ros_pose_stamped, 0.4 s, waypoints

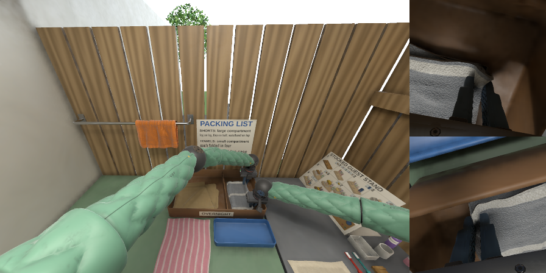R 774 -126 42, 18 13 -97, -22 97 9, 8. L 956 -86 42, -2 9 -100, 22 -97 -9, 12. Base. Camera 158 18 818, 86 22 -46, 25 -97 -1
right_pose: {position: {x: 0.7743, y: -0.1258, z: 0.0419}, orientation: {x: -0.105, y: 0.988, z: 0.057, w: 0.099}}
right_gripper: {position: 0.0081}
left_pose: {position: {x: 0.9557, y: -0.0856, z: 0.0419}, orientation: {x: -0.993, y: -0.111, z: 0.003, w: 0.046}}
left_gripper: {position: 0.0118}
base: {forward: 0.0000, left: 0.0000, turn_left: 0.000}

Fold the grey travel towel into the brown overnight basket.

right_pose: {position: {x: 0.7739, y: -0.1264, z: 0.0425}, orientation: {x: -0.104, y: 0.988, z: 0.059, w: 0.098}}
right_gripper: {position: 0.0267}
left_pose: {position: {x: 0.9556, y: -0.0859, z: 0.0424}, orientation: {x: -0.993, y: -0.111, z: 0.003, w: 0.046}}
left_gripper: {position: 0.0271}
base: {forward: 0.0000, left: 0.0001, turn_left: 0.000}
